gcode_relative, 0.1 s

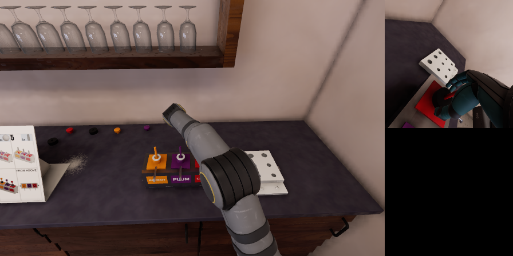R 503 89 145, 1 0 -100, -11 -99 0, 48, tips 12 9 104, 18 69 105, 4 70 106. Base. Camera 26 156 662, 78 -3 -63, -4 -100 0

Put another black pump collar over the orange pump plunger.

G91 G1 X0.0 Y0.0 Z15.8 A-0.1 B0.0 C0.5 S39.5
M100 (thumb) 0.1 2.6 0.1
M100 (index) 0.0 -2.5 0.0
M100 (middle) 0.0 -4.3 -1.0
